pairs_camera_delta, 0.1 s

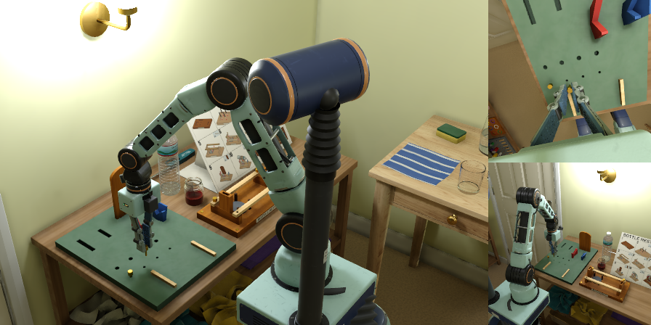R -269 216 1687, -1 84 54, 62 -42 66, 13. Base. Camera 1964, 0 -85 -53

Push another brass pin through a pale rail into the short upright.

position x=+33 y=-35 z=-1 rotation rx=-0.2 ry=+0.2 rz=-0.2 grip=-13 | base forward=+0 left=+0 turn_left=+0.0
